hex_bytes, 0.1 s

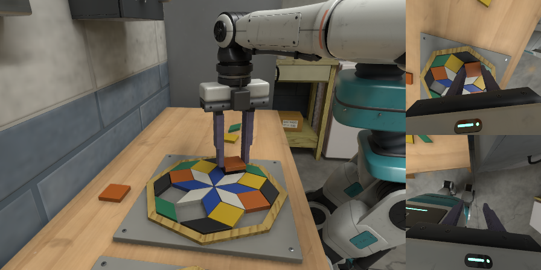R 436 29 950, 0 100 0, 40 0 92, 60. L 59 265 490, 0 100 0, 97 0 23, 46. Base. Camera 310, -1 39 92, 100 2 0

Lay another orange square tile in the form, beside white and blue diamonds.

80080080080080080087F7FE80081C800800800A8C800800800
